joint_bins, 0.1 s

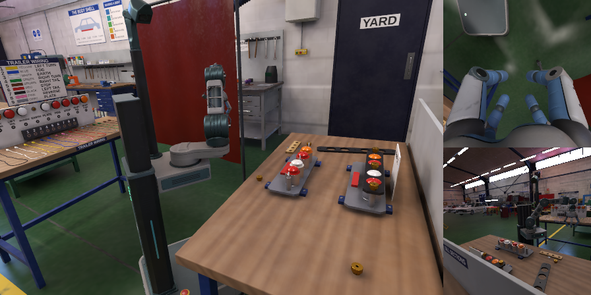R joints 26 -89 29 69 2 82 17, 415 324 146, 0 0 -100, 71 70 0, 56, tips 0 -37 158, 38 0 157, 0 37 157, -37 0 157. Torso joints 537. Base. Camera -257 -1134 524, 39 85 -35, 90 -44 -7

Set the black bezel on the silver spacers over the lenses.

128 128 128 128 128 128 128 88 128 128 128 128 128 128 128 128 128 128 128 128 128 136 128 118
